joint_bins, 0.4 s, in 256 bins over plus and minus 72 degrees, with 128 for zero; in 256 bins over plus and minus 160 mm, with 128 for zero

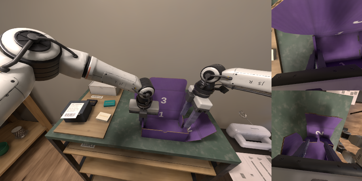R joints 103 36 -109 84 -75 76 -47, 531 -184 962, 2 10 -99, -100 -2 -2, 66. L joints 111 6 -127 85 -73 56 -108, 514 29 915, 17 0 -98, 3 -100 0, 9. Torso joints 387. Base. Camera 152 14 1375, 82 12 -57, 15 -99 0

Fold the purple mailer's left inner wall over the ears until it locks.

128 128 128 127 128 128 128 135 125 127 127 126 126 126 128 10 128 128 128 128
